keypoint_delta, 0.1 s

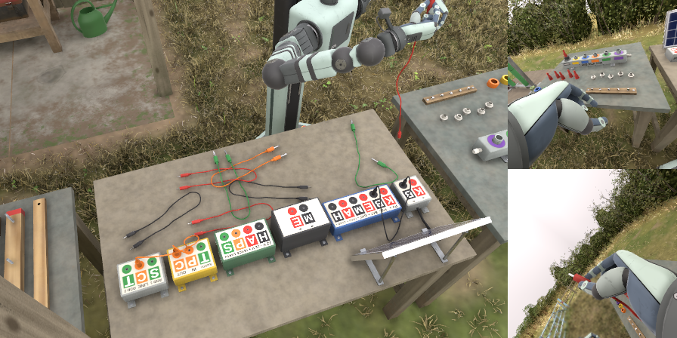R 456 575 931, 42 -28 86, 90 0 -44, 2, tips 15 28 104, 14 47 105, 6 38 52, -9 36 47. L 747 987 1446, -31 84 -44, -82 0 57, 14, tips 13 -20 104, 13 -58 105, 6 -37 62, -9 -34 55. Base. Camera 1238, 0 81 58, 100 0 0

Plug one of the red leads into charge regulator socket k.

R499499500506499497498499501t501512496i501491497r500499501 L500500500503500497496500502t500500500i500500500m499500500r500500500 B500500500
